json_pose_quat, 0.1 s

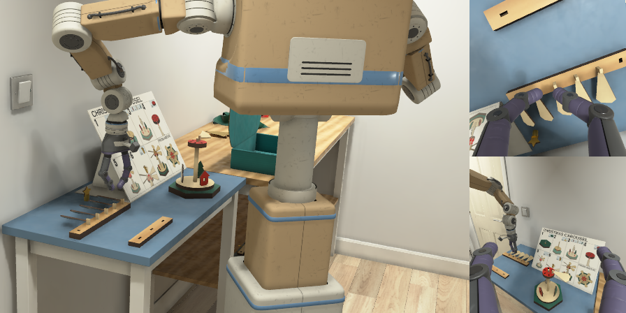R 400 -111 1253, 12 99 -7, 99 -12 -2, 126, tips 0 -74 146, 0 74 147. L 220 429 904, 0 -1 -100, -56 83 -1, 12, tips 0 15 146, 0 -14 147. Base. Camera -1459 659 1467, 91 -31 -27, -30 -95 7
{"right": {"position": [0.400, -0.111, 1.253], "rotation": [0.457, -0.552, -0.480, -0.505], "gripper": 0.126, "thumb": [0.000, -0.074, 0.146], "index": [0.000, 0.074, 0.147]}, "left": {"position": [0.220, 0.429, 0.904], "rotation": [0.001, -0.293, 0.956, -0.004], "gripper": 0.012, "thumb": [0.000, 0.015, 0.146], "index": [0.000, -0.014, 0.147]}, "base": [0.000, 0.000, 0.000]}

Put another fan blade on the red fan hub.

{"right": {"rotation": [0.457, -0.552, -0.480, -0.506]}, "left": {"position": [0.190, 0.467, 0.886], "rotation": [0.002, -0.367, 0.930, 0.000], "thumb": [0.000, 0.014, 0.146]}}
